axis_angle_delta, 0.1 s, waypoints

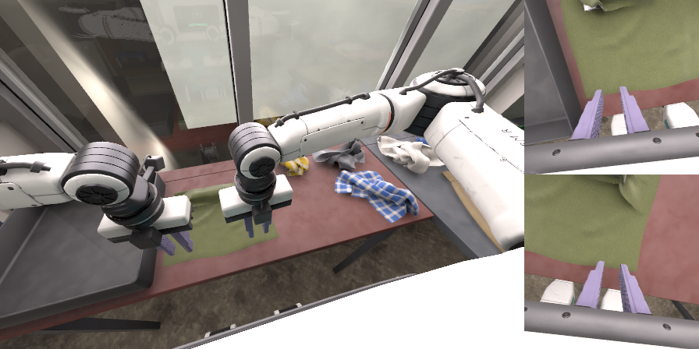R 328 -54 857, 0 0 -100, 6 -100 0, 27. L 330 132 857, 0 0 -100, -6 -100 0, 30. Base. Head -14 49. Camera 146 -19 1277, 64 -16 -75, -25 -97 0

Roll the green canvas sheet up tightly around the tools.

right position: -1.6 -0.1 -3.0; rotation: 0.00 0.00 -1.00 3.5
left position: -1.1 -0.2 -3.0; rotation: 0.00 0.00 1.00 3.5
base: 0.0 0.0 0.0
head: -0.7 -0.4
